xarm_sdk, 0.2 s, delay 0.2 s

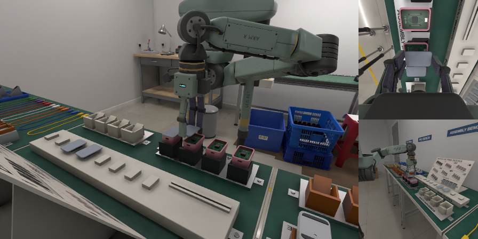R 593 -12 80, 0 -1 -100, 97 -22 0, 63. Base. Camera 1068 118 309, -87 -29 -39, -32 95 1
arm.set_servo_cartesian([593.3, -12.0, 80.4, 179.8, 0.3, 77.1])
arm.set_gripper_position(446)
base.move(0.0, 0.0, 0.0)

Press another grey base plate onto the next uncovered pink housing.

arm.set_servo_cartesian([589.2, 4.9, 72.9, 180.0, 0.2, 77.1])
arm.set_gripper_position(378)
base.move(0.1, 0.0, 0.0)
